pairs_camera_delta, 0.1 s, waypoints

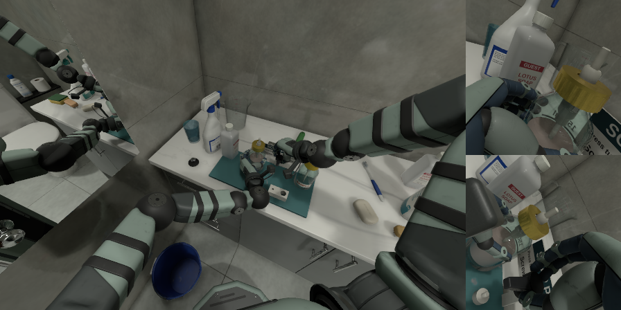R 168 9 624, -1 48 88, -41 -80 44, 20, tips 13 24 104, 20 56 105, 5 57 104, -9 35 48. L 94 6 698, 53 -43 73, 83 41 -36, 60, tips 15 -5 105, 18 -77 105, 4 -77 105, -10 -76 102. Base. Head -12 48. Camera 607, 0 -67 -75

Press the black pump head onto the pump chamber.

R: position x=-4 y=-16 z=-21 rotation rx=+0.0 ry=+0.7 rz=+0.5 grip=-15 thumb thumb_x=+1 thumb_y=+11 thumb_z=-3 index index_x=-1 index_y=-5 index_z=-2 middle middle_x=+0 middle_y=-5 middle_z=-2 ring ring_x=+0 ring_y=+0 ring_z=+0 | L: position x=+0 y=+0 z=+0 rotation rx=-0.4 ry=+0.2 rz=+0.0 grip=-15 thumb thumb_x=+3 thumb_y=-47 thumb_z=-14 index index_x=-1 index_y=+28 index_z=-3 middle middle_x=+0 middle_y=+15 middle_z=-2 ring ring_x=+0 ring_y=+6 ring_z=+0 | base forward=+0 left=+0 turn_left=+0.0 | head pan=+0.7 tilt=-0.5
